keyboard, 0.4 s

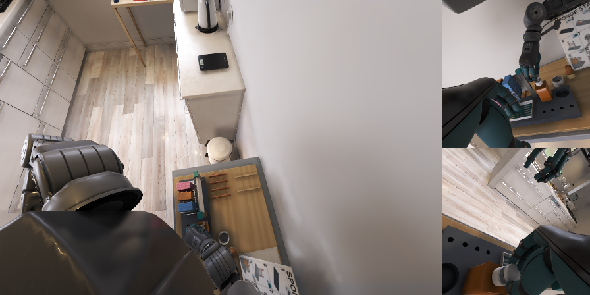R -92 723 -81, 9 95 29, -96 1 26, 23, tips 14 27 124, 24 65 126, 7 64 125, -10 40 62. L -343 646 -129, 20 98 5, -82 20 -53, 52, tips 15 -13 125, 23 -81 126, 7 -80 125, -10 -40 66. Base. Camera 889, 0 92 39, 100 0 0

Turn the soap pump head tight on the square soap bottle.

R> a1 f2 e32 x15 thumb 1 2 -1 index 0 -1 0 middle -1 -1 -1 ring 0 1 -4
